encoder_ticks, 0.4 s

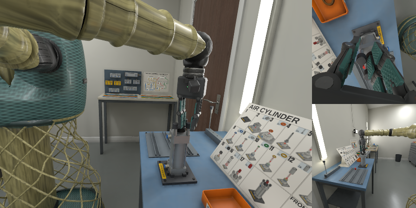R joints 106 73 76 112 94 89 164, 650 -443 219, 0 0 -100, -81 59 0, 26. Torso joints 718. Base. Camera 471 -862 376, 16 96 -22, 99 -15 6
3250,2882,2908,3323,3120,3060,3915,26,718,0,0,2048

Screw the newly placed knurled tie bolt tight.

3256,2873,2899,3303,3124,3055,3547,26,718,0,0,2048
